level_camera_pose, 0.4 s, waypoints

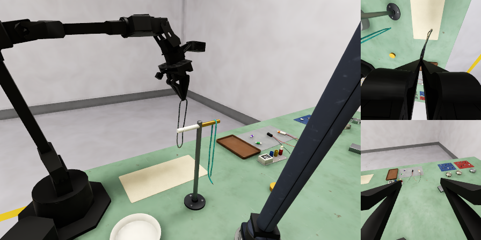R 687 119 489, -38 40 84, 91 1 41, 66. L 14 182 607, 34 94 3, -45 13 88, 1. Camera 439, 1 39 92, 100 -2 0
R672530372462540584591501541066 L503546402534594503455513588001

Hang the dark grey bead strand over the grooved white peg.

L495537386533594493493510599000
